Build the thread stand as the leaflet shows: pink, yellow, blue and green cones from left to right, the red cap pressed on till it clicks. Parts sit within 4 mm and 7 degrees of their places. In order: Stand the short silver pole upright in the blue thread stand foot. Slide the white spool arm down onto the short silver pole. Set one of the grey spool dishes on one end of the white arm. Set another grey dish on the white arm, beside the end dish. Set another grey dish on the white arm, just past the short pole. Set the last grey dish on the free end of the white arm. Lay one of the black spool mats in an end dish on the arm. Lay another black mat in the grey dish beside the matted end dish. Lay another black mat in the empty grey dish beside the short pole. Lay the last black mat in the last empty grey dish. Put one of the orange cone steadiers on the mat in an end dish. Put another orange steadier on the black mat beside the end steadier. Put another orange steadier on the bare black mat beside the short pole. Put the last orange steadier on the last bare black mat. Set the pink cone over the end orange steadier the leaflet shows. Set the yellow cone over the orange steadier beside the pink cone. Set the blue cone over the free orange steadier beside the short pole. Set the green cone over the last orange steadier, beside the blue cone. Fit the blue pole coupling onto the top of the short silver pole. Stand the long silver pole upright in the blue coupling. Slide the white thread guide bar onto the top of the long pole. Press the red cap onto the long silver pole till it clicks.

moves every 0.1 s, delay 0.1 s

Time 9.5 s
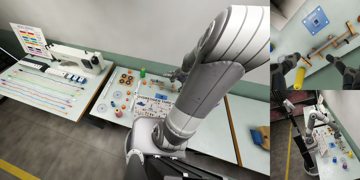C559 R589662362505600507448497585071t500448676i530625657m500542678r470625657e549526294

Rt500501500i500501500m500499500r500501500
R499500500500502500500t500503500i500500501m500496500r500500501
R495500500501510499500t500504500m500503501
R491500500502518499500m500503500
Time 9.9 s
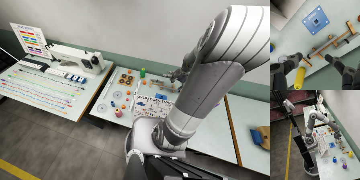C559 R589662362506600507451497587061t500453676i530624657m500538678r470624657e548526294

R487500500502524498500i500501499r500501499
R486501501501527498500
R486502502501528498500
R487503503501528497500
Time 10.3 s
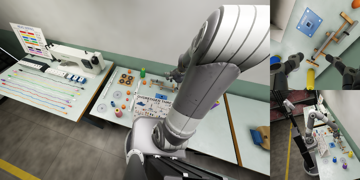C559 R584663362511599506486495599062t500456676i530624657m500541678r470624657e543526294

R488504503501528497500
R488504504501528497500
R488505505501528497500
R488506506500528497500
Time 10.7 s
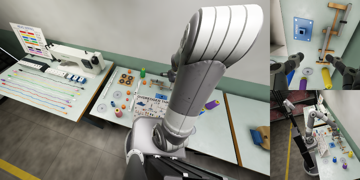C559 R579664363517599502524494597062t500456676i530624657m500541678r470624657e538527297

R489506506500528497500e479511518
R491507506500528498500
R491507507499527498500
R492508508499527498500
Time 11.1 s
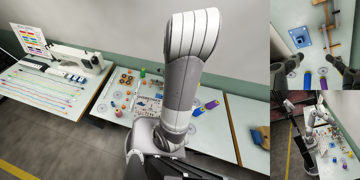C559 R574667366520598493566492574062t500456676i530624657m500541678r470624657e529533307

R493508509499528497500
R493508509498528498500
R494508510498527498500
R496508510498527498500
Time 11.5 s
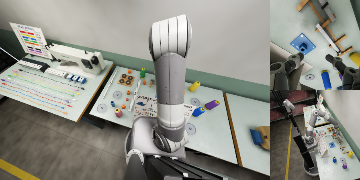C559 R571671370518597482591490540062t500456676i530624657m500541678r470624657e522541318

R496508510498528499500
R497508510498528499500
R498508510498527499500
R497508511498527499500
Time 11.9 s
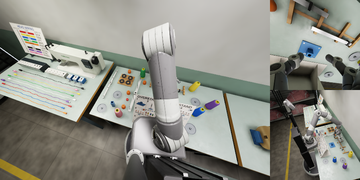C559 R569674374511596472599489499062t500456676i530624657m500541678r470624657e520550327

R498508511497528500500
R500508511497528500500
R501508511498528501500
R500507511498527501500
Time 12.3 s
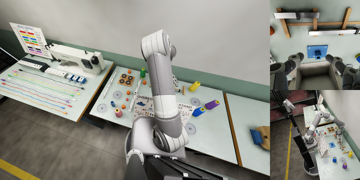C559 R568678379498594466590487458062t500456676i530624657m500541678r470624657e523559336

R501507511498527501500
R501507511498528501500
R502507510498528502500
R502506511498528502500
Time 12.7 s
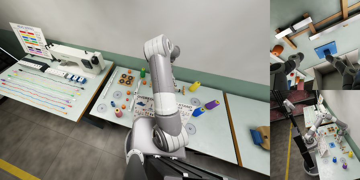C559 R568681384482593467564486424062t500456676i530624657m500541678r470624657e527566342

R503506511498528502500
R503506510499527502500
R503506510499527502500
R502507511499528503500e505512507
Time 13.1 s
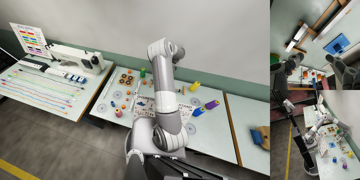C559 R569683388469591474532484407062t500456676i530624657m500541678r470624657e531570345

R503508513500528503500
R504509514500526502500
R504513519500520502500
R502518523500513501500
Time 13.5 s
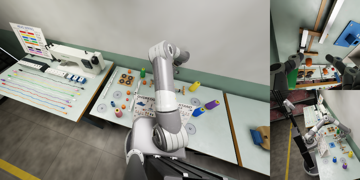C559 R570687396457590490488483402062t500456676i530624657m500541678r470624657e534577349

R498520519500506501500
R495517510501501500500
R497509503
R499503500
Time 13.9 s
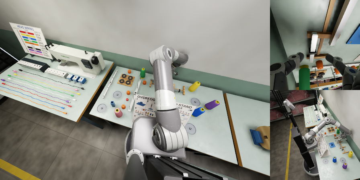C559 R569695402455589493480483404062t500456676i530624657m500541678r470624657e535584352

R500500500
hold
R498502500t500505500m500495500
R494513502t500512500m500488500
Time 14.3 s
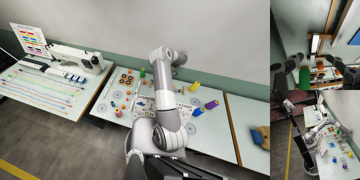C559 R569695402455589494480483403062t500456676i530624657m500541678r470624657e535584351

R490523503500501500500t500512500m500488500
R490522502t500512500m500488500
R493515501t500513500m500488500
R497506500t500502500m500498500
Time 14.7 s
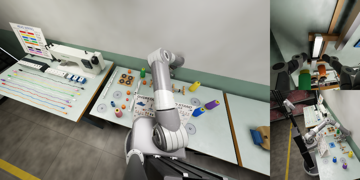C559 R566703403455589494479483404038t500467676i530624657m500529678r470624657e533588353

R500502500t500509497i500497503m500487496r500497503
Rt500505500i500501500m500496500r500501500
Rt500509498i500498502m500489497r500498502
Rt500518493i500496504m500475489r500496504
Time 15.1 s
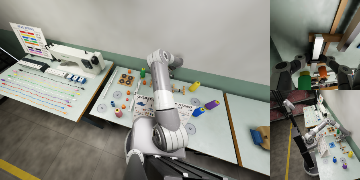C559 R565704404455589494479483404023t500475676i530625657m500521678r470625657e533589353

R500498499t500526488i500492507m500461479r500492507
R500490499t500524489i500491507m500464481r500491507
R500480498t500525489i500491507r500491507
R499474494i500493505m500464482r500493505
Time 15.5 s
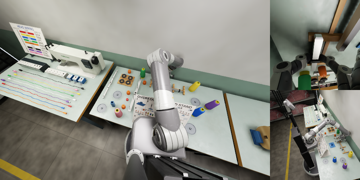C559 R565703403455589494479483404019t500477675i530617664m500520677r470617664e533588353

R498472490500498500500i500494504r500494504
R498478488499494498500
R499485490499489495500i500495503r500495503
R500491493499483491500i500495503r500495503
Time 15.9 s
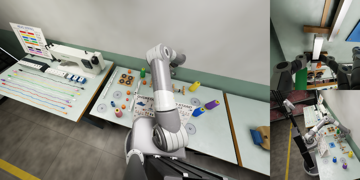C559 R564691399458590492485484403019t500477675i530608670m500520677r470608670e529578349

R499493495498480490500
R499495496499483491500i500496502r500496502
R500497498500488494500
R500498499500493497500t500524490i500497501r500497501
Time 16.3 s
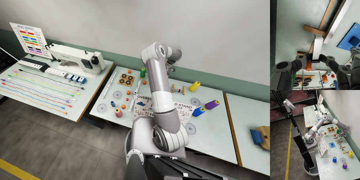C559 R565689396474595482508483402019t500477675i530603673m500520677r470603673e522576346

Ri500497501r500497501
R500500500i500496502r500496502
Ri500495502r500495502
R500499499500499499500
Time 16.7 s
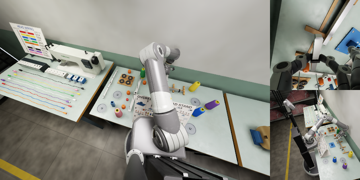C559 R564689396476595481512483402019t500477675i530598675m500520677r470598675e522576346

R500498498500492495500
R499496496501484491500
R499494494503478489500e471493487
R499494493504475488500
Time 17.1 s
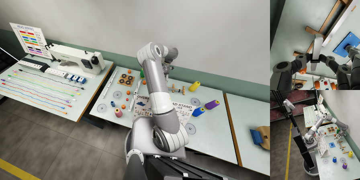C559 R565688395488597479526482405019t500477675i530595676m500519677r470595676e513574343

R500494493505475488500
R500494493506475488500
R500494492507475489500
R500494492508475490500
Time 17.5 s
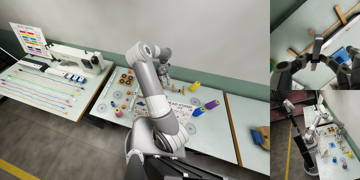C559 R565685392512598487558482420019t500477675i530595676m500519677r470595676e501567333

R501494491509475491500
R501495491510475491500
R501495491511475492500
R502495491511476494500
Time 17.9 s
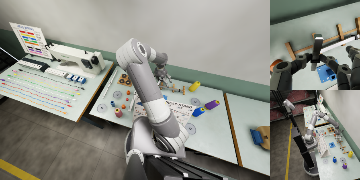C559 R566683390525597506579483442019t500477675i530595676m500519677r470595676e497558324

R502496492509481496500
R502498494507486498500
R501499495506487498500
R502498495506488498500
